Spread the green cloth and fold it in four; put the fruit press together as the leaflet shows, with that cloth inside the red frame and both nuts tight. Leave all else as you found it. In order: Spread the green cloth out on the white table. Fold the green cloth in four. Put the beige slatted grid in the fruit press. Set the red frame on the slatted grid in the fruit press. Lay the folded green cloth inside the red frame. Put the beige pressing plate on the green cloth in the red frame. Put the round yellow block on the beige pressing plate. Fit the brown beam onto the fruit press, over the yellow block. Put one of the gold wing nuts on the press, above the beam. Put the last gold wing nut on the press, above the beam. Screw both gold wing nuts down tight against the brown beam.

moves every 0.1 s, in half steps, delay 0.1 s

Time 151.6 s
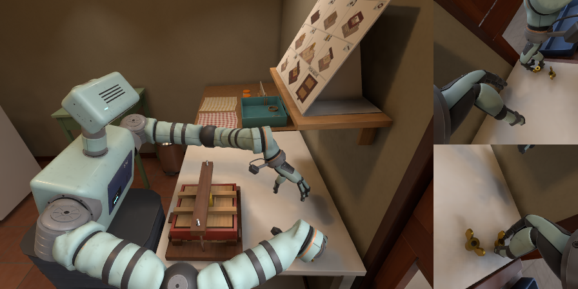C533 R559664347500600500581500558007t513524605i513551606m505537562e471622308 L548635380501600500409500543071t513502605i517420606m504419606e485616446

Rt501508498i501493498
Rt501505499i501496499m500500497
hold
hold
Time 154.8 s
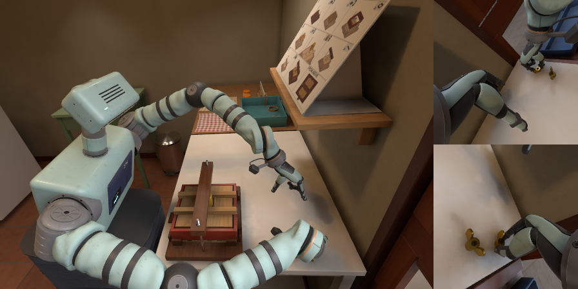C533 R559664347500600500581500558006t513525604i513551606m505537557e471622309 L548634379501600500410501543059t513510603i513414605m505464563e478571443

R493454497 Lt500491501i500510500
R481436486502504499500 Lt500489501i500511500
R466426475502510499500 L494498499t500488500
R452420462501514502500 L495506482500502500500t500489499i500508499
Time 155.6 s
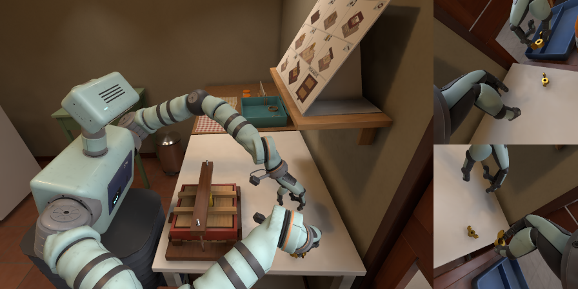C533 R544638334501600500589499545006t513525604i513550606m505537557e462611289 L547639369500600501411500545024t513487605i513437605m505464563e479575437

R437426447501518502500m500500498 L488536423498506501500t500495499i500509498m500500499
R441430453501516502500m500500498 L490538432t500499500i500502500
R447438459501514502500t501509498 L493540447499502498500t500499500i500501500
R460450470498510501500 L494538470t501489498i501510498m500500499
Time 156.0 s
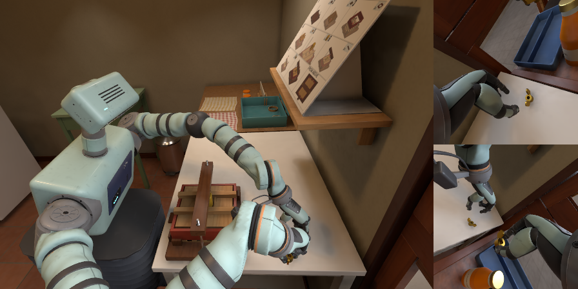C533 R532623322501600501594499533006t513525604i513550606m505537554e451602277 L546648353499600500412499548019t513484604i513441605m505464562e478589421

R472464480498508501500 L494532492t500499500i500499500m500500501
R484478491t501507498m500501499 L497518502t500493499i500505499m500499500
Rt501504499i501495498m500501500 Lt499503501i499494501m500499501
Rm500500502
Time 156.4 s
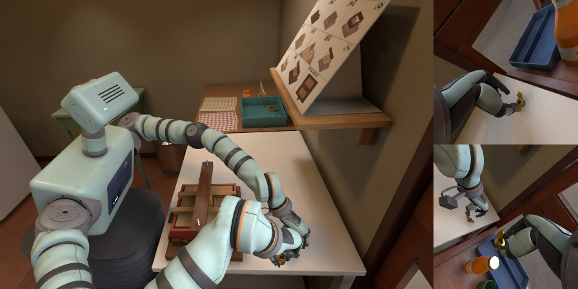C533 R527617318500600500596500529006t513526604i513550606m505538553e446597273 L545655350499600500412499548012t513478604i513444604m505463562e477596416

Ri501496499m500499503
hold
Lt500501500
L495496506e499500496
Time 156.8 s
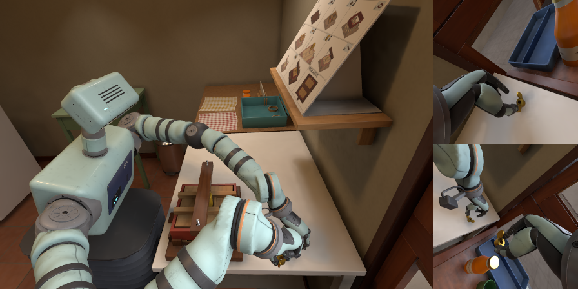C533 R527617318500600500596500529006t513525604i513551606m505537556e446597273 L546655350499600500412499548017t512481604i513440605m505463562e477596416

Re504500502 L494496509e499498498
Le499504498
L495494503
hold
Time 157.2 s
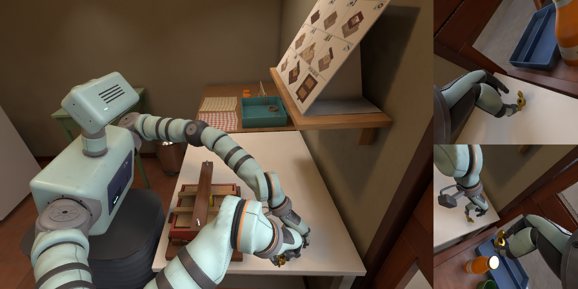C533 R527617318500600500596500529006t513525604i513551606m505537556e445597273 L545654350499600500412499548018t512482604i513440605m505463562e477594417

hold
L495520503500502500500
L495540503
L497540502499502498500
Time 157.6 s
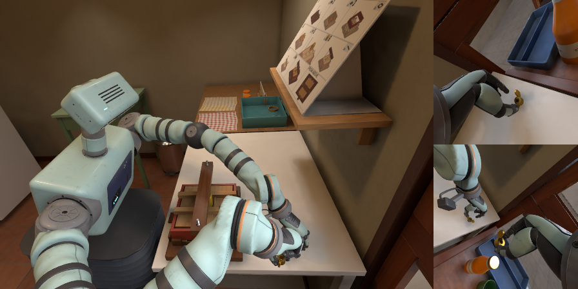C533 R527617318500600500596500529006t513525604i513551606m505537556e445597273 L545658350499600500413499549018t512482604i513440605m505463562e477596416

L497532502
L495516503
hold
L495496503
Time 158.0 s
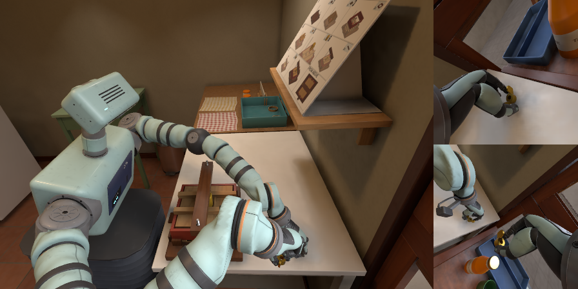C533 R527617318500600500596500529006t513525604i513551606m505537556e445597273 L546664350500600500413500549018t512482604i513440605m505463562e477601415

Lt500497500i500502500
Lt500495500i500504500
Li500504500
Lt500496500i500504500
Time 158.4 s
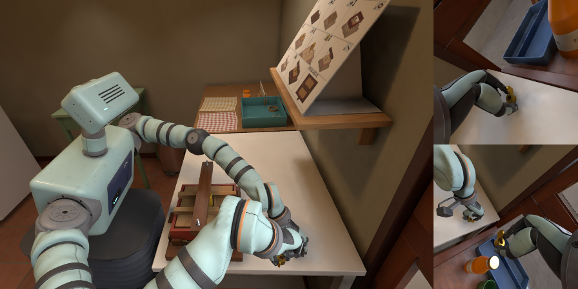C533 R527617318500600500596500529006t513525604i513551606m505537556e445597273 L546664350500600500413500549014t513479604i513442605m505463562e477602415

Lt500496500i500504500
Lt500496500i500504500
Lt500496500i500504500
Lt500501500
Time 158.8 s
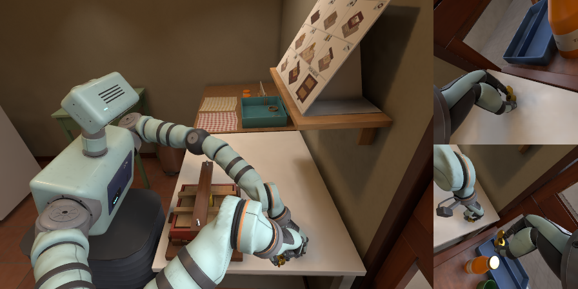C533 R527617318500600500596500529006t513525604i513551606m505537556e445597273 L546664350500600500413500549008t513475605i513446605m505463562e477601415

Lt500497499i500504499m500500499
Lt501493498i501506498m500500497
hold
Lt501491498i501506498m500500497
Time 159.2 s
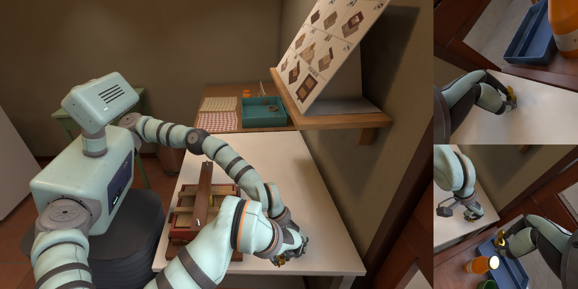C533 R527617318500600500596500529006t513525604i513551606m505537556e445597273 L546664350500600500413500549007t513474604i513448605m505463561e477602415

Lm500500497
Li501507498
Lm500500497
L493492505
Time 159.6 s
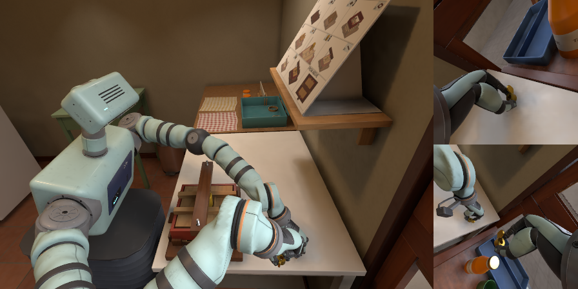C533 R527617318500600500596500529006t513525604i513551606m505537556e445597273 L546664350500600500413500549006t513473604i513448605m505463557e477601415

L493474507t500496499i501505499m500500498
L495452513502498499500t500497499i500504499
L490442531502486499500
L487442552500472500500m500500501
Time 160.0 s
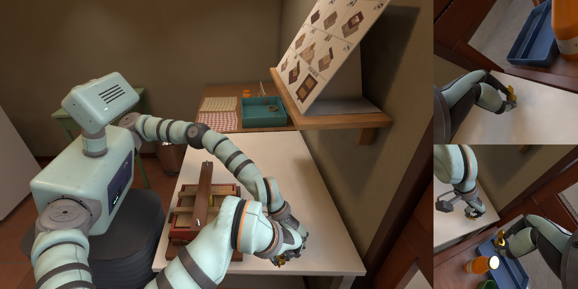C533 R527617318500600500596500529006t513525604i513551606m505537556e445597273 L545658352500600501412500547006t513474604i513447605m505463555e477597417

L482442566498466501500t500496499
L476440575500466500500t500495499i501505499
L472438580500466500500t500494499i501506499
L472438583501466502500t501493498i501507498m500500499e482430549
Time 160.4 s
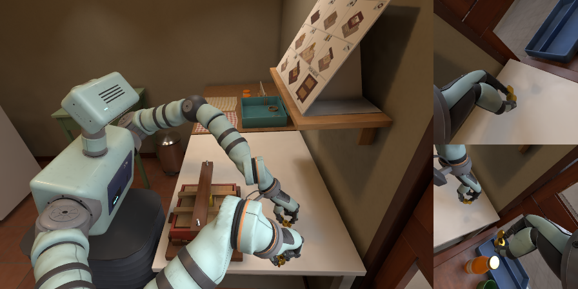C533 R527617318500600500596500529006t513525604i513551606m505537556e445597273 L541646366501600500403501524006t513474604i513447605m505463556e476576426

L469436585501466502500t501493498i501508498m500500498e482438551
R499496506 L467436586501466502500t501492498e482446559
R494490523500504500500 L469434585501466502500m500500498e483456563
R487486545500510500500 L467436583501468502500e484466565
